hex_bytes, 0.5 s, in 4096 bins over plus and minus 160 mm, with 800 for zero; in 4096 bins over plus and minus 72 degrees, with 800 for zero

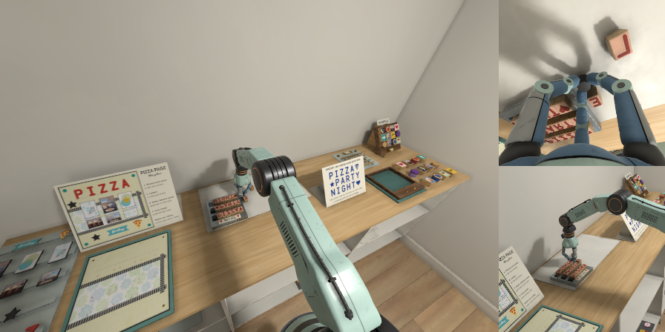R -40 702 651, 0 100 0, 80 0 -61, 16, tips 0 -13 146, 16 8 147, -15 9 147. Base. Camera 736, 0 62 79, 100 0 0

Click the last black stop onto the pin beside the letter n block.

6F1775615804802731FD3800800800800800800800800800800800800
